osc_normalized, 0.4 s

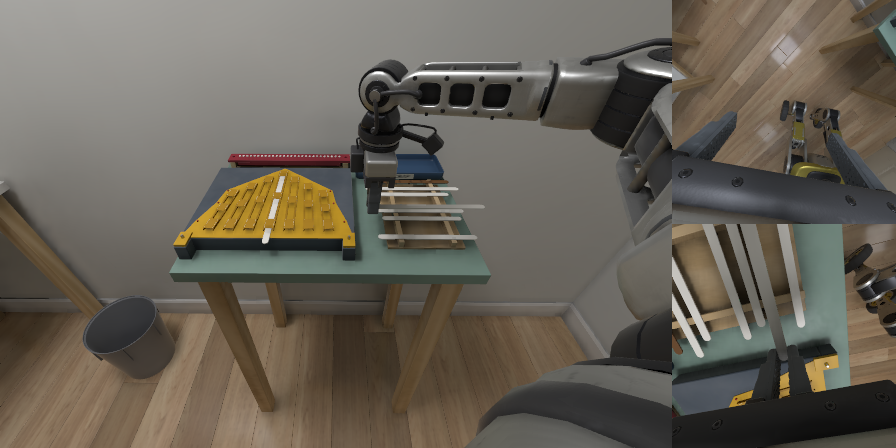R 455 -333 78, 0 0 -100, -85 53 0, 11. L 331 270 321, 0 0 -100, 0 -100 0, 110. Base. Head -31 41. Camera 112 -44 414, 64 -39 -66, -52 -85 0

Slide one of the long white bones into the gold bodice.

[-0.007, 0.027, 0.008, 0.002, -0.002, 0.029, 1.00, 0.000, 0.000, 0.000, 0.000, 0.000, 0.000, -1.00, 0.000, 0.000, 0.000, 0.000, 0.000]
